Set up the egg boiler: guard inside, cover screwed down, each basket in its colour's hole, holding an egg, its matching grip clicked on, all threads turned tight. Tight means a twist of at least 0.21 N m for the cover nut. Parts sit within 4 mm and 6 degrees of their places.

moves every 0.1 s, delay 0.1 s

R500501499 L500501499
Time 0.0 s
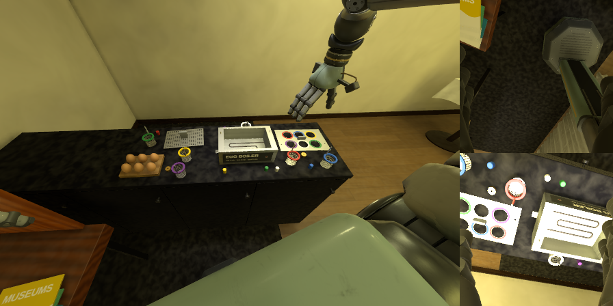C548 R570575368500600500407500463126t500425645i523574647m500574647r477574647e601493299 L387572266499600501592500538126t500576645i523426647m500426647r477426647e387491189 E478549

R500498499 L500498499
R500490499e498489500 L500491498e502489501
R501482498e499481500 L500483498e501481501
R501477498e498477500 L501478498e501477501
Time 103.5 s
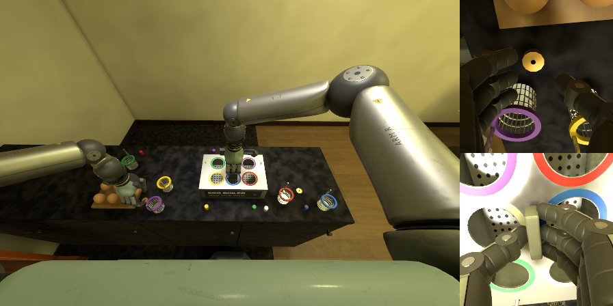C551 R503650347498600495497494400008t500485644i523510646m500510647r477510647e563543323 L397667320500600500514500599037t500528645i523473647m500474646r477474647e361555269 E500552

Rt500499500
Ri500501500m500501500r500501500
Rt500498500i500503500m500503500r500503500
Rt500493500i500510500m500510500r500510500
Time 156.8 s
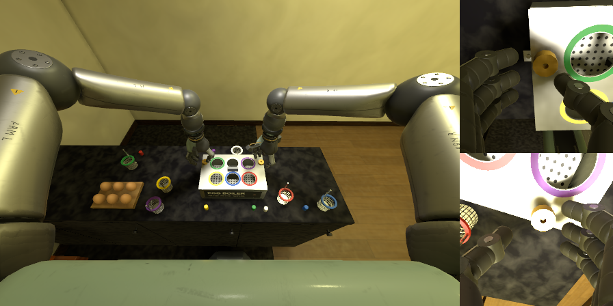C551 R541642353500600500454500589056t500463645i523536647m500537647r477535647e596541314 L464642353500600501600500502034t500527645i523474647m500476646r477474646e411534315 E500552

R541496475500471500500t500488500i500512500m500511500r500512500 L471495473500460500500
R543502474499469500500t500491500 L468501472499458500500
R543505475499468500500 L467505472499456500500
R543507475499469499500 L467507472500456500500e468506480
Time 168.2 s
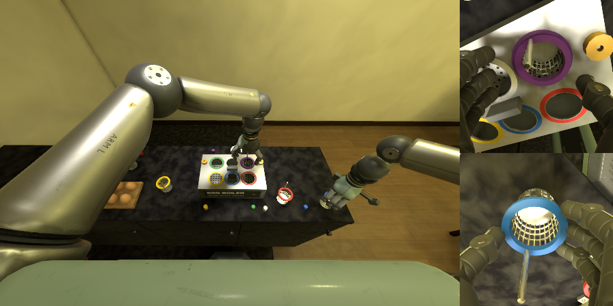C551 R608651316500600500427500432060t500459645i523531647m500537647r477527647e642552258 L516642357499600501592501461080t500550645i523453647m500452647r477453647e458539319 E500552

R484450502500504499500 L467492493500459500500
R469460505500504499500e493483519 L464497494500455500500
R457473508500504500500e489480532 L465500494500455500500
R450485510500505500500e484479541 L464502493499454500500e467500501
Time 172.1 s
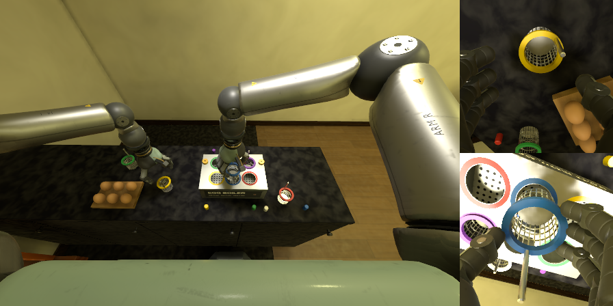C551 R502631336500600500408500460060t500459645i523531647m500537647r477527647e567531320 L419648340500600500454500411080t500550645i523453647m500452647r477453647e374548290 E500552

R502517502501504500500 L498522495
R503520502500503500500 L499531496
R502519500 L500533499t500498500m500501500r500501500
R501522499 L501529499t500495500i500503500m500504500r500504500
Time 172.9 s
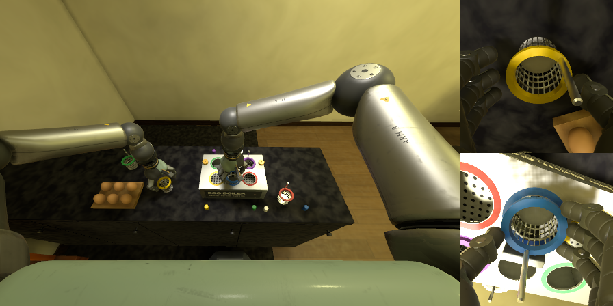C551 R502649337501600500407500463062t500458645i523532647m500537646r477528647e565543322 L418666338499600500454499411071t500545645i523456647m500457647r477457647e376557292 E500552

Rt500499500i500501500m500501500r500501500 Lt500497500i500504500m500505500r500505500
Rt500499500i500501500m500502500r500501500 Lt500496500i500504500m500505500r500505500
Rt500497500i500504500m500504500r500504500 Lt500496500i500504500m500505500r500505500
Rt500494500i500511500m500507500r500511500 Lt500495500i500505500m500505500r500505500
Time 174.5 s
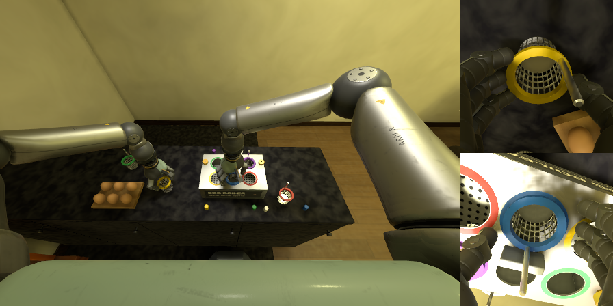C551 R502648337500600500407500463078t500451645i523547647m500547647r477547647e565542322 L419664338499600500453499412060t500542645i523470646m500464647r477472647e376556292 E500552

R513471499 L508471498500517500500t500491499
R524468498 L514466497500528500500
R538475499e534478490 L524465497500538500500e508478508
R548486499 L533468497500544500500e514478514
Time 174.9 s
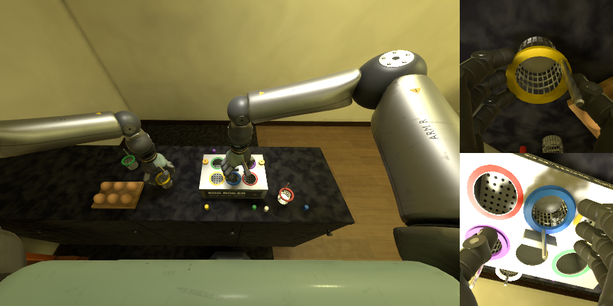C551 R512635337500600501407501463078t500451645i523547647m500547647r477547647e577534320 L425650338500600500423500437060t500542645i523471646m500464646r477473647e377548293 E500552

R554496499 L539474497500545500500e518481517
R554502499 L542480496500545500500e523484520
R552504499 L543483495500545500500e526485521
R553504499 L544483495500546500500e530484522
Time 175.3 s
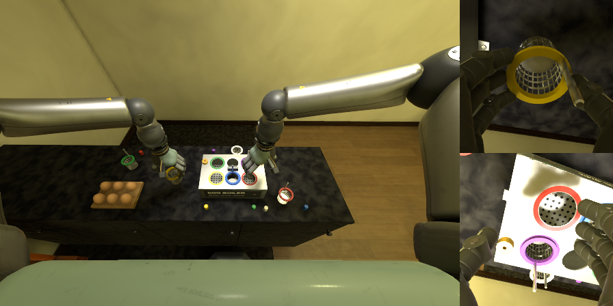C551 R534635337500600500407500463078t500451645i523547647m500547647r477547647e596532312 L442640337500600501400500501060t500542645i523471646m500464646r477473647e385541301 E500552

R554505498 L544484495500546500500e532485521
R554504498 L545484495500547500500e535484520
R553504498 L544484495500546500500e536485518
R552505499 L544484495499545499500e535484515
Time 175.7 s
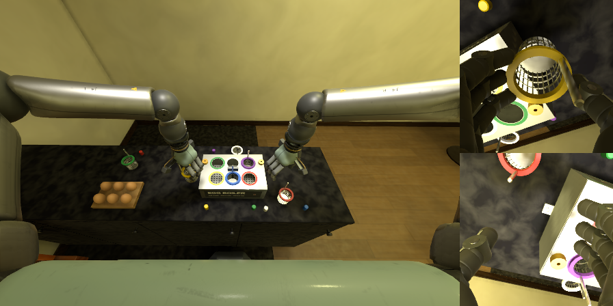C551 R558636337500600501407500463078t500451645i523547647m500547647r477547647e614533301 L462633336500600501426499567060t500542645i523471646m500464646r477473647e399534310 E500552

R548506499 L544485495499545499500e537482513
R543507499 L543485496500546500500
R532509499 L543484496500546500500
R519511498 L543485496500545499500
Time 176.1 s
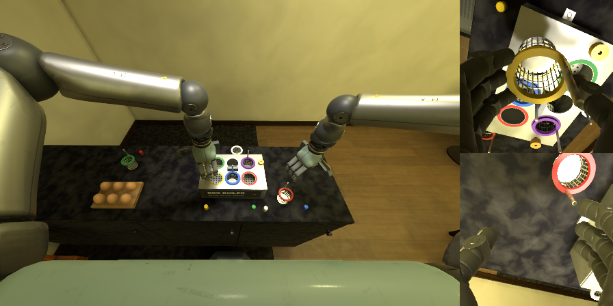C551 R577640337499600501407500463078t500451645i523547647m500547647r477547647e624536291 L482625334500600500487500599060t500542645i523471646m500464646r477473647e416527315 E500552

R508507499 L540485496500545499500
L539485496500546499500e539480500
R498500499 L533488496500545499500
L526491496500542500500
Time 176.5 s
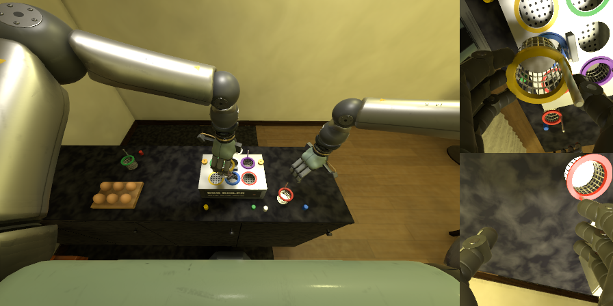C551 R579641337500600501407500463078t500451645i523547647m500547647r477547647e625537290 L499619333500600500553500585060t500542645i523471646m500464646r477473647e432519316 E500552

L517494497500530500500
L510496498500519499500
L504498498500509499500
hold
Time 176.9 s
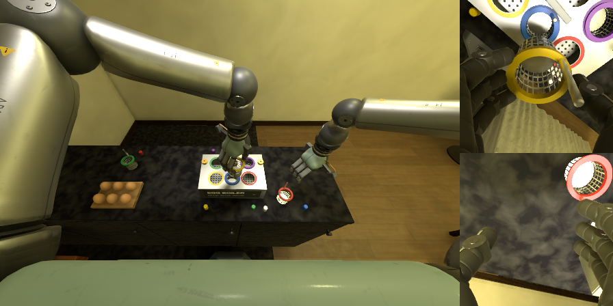C551 R579641337500600501407500463078t500451645i523547647m500547647r477547647e625537290 L505617332500600500578500563060t500542645i523471646m500464646r477473647e438517315 E500552

hold
hold
L499501499
hold
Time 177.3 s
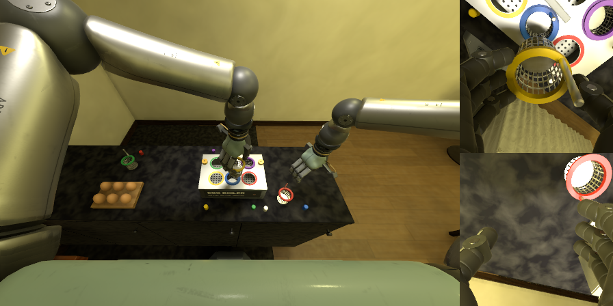C551 R579641337500600501407500463078t500451645i523547647m500547647r477547647e625537290 L505617332500600500578500563060t500542645i523471646m500464646r477473647e438517315 E500552

L498501499
R497500499 L497501499
L497501499
hold
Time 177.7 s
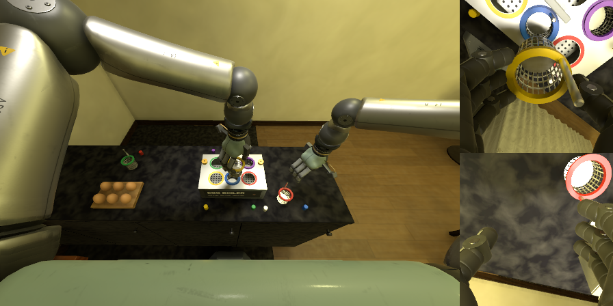C551 R579641337500600501407500463078t500451645i523547647m500547647r477547647e625537290 L505617333500600500578500563060t500542645i523471646m500464646r477473647e438517315 E500552

hold
hold
B501503500
B502514500
B505529499
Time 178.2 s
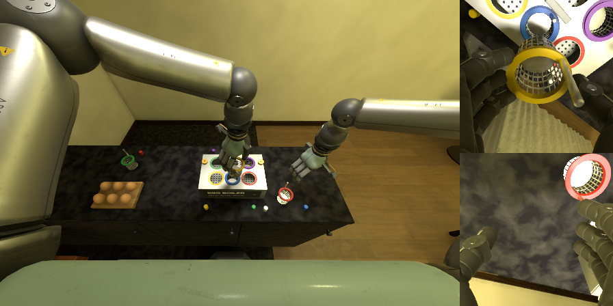C551 R578641337500600501407500463078t500451645i523547647m500547647r477547647e622537291 L504617333500600500578500563060t500542645i523471646m500464646r477473647e435517315 E500552

B507541498
R491498500499500499500 B508545498
B507540498
B506528498
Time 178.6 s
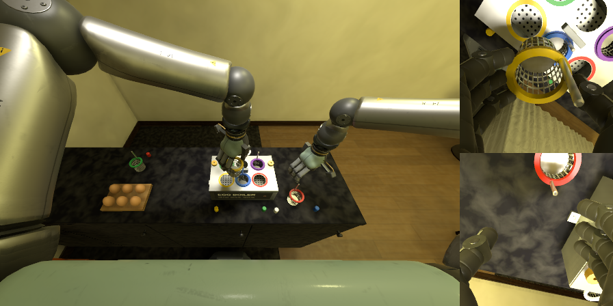C551 R578641337500600500407500463078t500451645i523547647m500547647r477547647e623537291 L504617333501600500578500563060t500542645i523471646m500464646r477473647e435517315 E500552

R508503497 B502511499
L511500497
hold
hold
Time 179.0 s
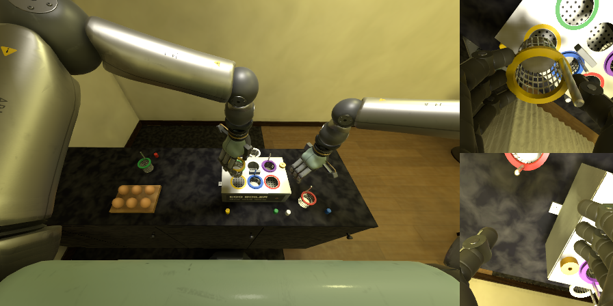C551 R580641337500600500407500463078t500451645i523547647m500547647r477547647e626537290 L506617332500600500578500563060t500542645i523471646m500464646r477473647e439517315 E500552

hold
hold
hold
hold
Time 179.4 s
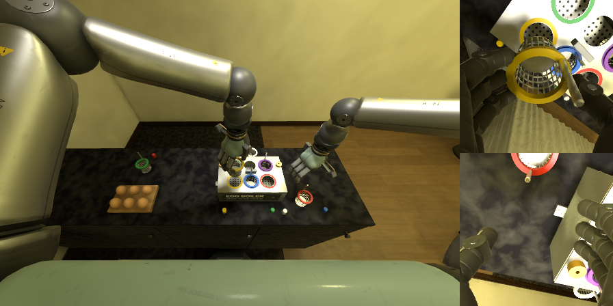C551 R578641337500600500407500463078t500451645i523547647m500547647r477547647e624537291 L504617333501600500578500563060t500542645i523471646m500464646r477473647e437517315 E500552

hold
hold
L502508498
L500516498
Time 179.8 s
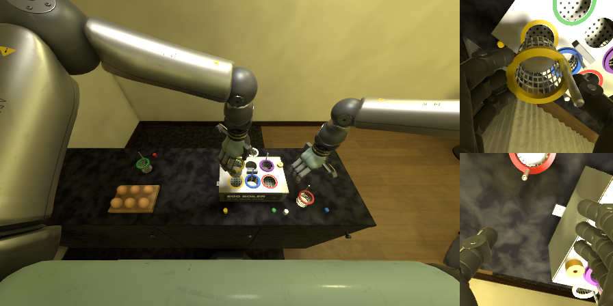C551 R578641337500600500407500463078t500451645i523547647m500547647r477547647e624537291 L505617333500600500578500563060t500542645i523471646m500464646r477473647e438518316 E500552

L499523499
L499527499
L500523498
L500517498501501500500
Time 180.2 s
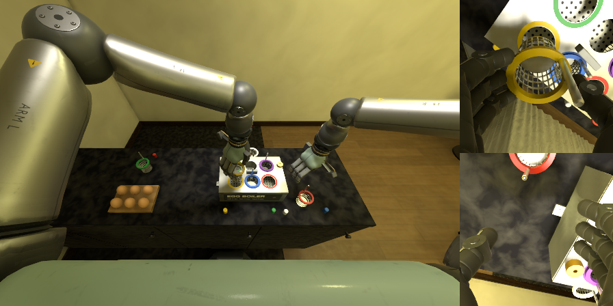C551 R579641337500600500407500463078t500451645i523547647m500547647r477547647e625537291 L506628332500600499578500563060t500542645i523471646m500464646r477473647e440524318 E500552

L499509498
hold
hold
hold
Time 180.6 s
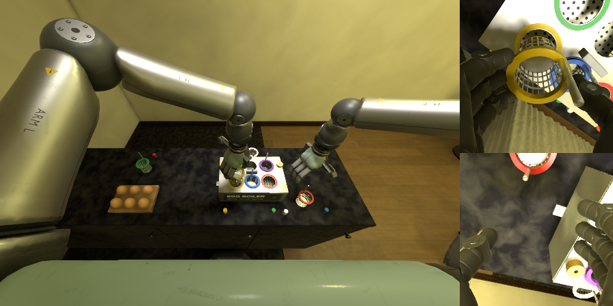C551 R578641337500600500407500463078t500451645i523547647m500547647r477547647e624537291 L505631332500600500578500562060t500542645i523471646m500464646r477473647e440526318 E500552

hold
hold
L500509500500497499500
L500518500501496498500
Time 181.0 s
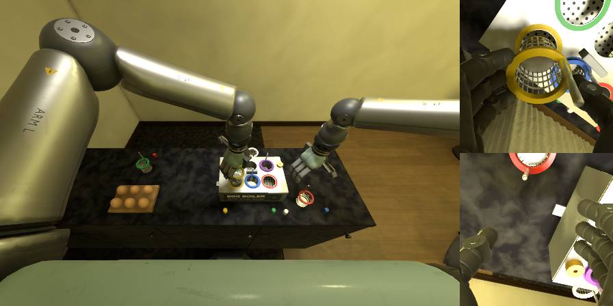C551 R578641337500600500407500463078t500451645i523547647m500547647r477547647e624537291 L505631332500600500578499563060t500542645i523471646m500464646r477473647e440527319 E500552

L499520500501497499500
L498520499
L499522499
L500526498t500493499i500504499m500503500
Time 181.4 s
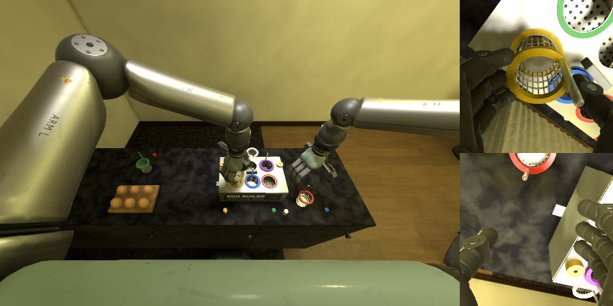C551 R578641337500600500407500463078t500451645i523547647m500547647r477547647e624537291 L505640333501600501575499566060t500542645i523471646m500464646r477473647e441533320 E500552

L500524498t500498500i500501500m500501500r500502500
L499518499t500501500i500499500m500499500r500499500
L499510499
Lt500501500i500499500m500499500r500499500
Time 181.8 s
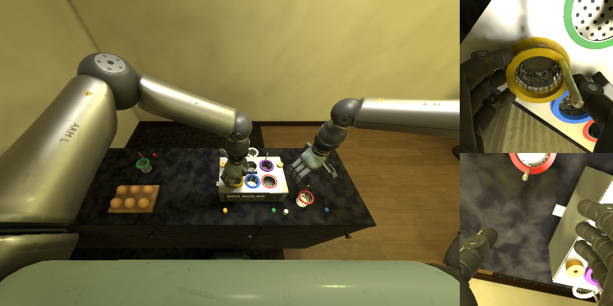C551 R578641337500600500407500463078t500451645i523547647m500547647r477547647e624537291 L506649333501600501575499566062t500543645i523470647m500463647r477472647e443538321 E500552

Lt500501500i500499500m500499500r500499500
Lt500503500i500497500m500497500r500497500
L499501499t500506500i500490500m500493500r500490500
Lt500509500i500485500m500490500r500484500
